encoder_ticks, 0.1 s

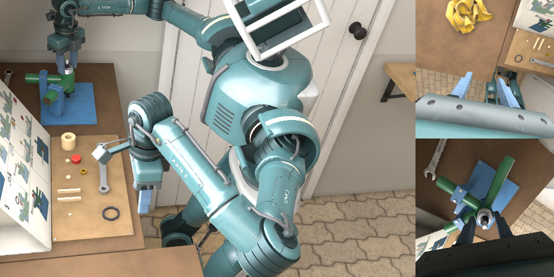R joints 77 64 -71 87 -96 98 67, 483 -408 137, -1 0 -100, -72 -70 1, 41. L joints 111 66 -81 118 111 -110 57, 355 280 294, 0 0 -100, 1 -100 0, 56. Torso joints 422. Base. Camera 496 950 1040, -27 -72 -64, -96 22 16
2925,2775,1240,3037,955,3157,2816,41,3308,2796,1123,3388,3315,801,2696,56,422,0,0,2048

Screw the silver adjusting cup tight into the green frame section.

2922,2778,1235,3039,956,3147,2473,41,3303,2799,1120,3393,3310,806,2696,56,426,0,0,2048
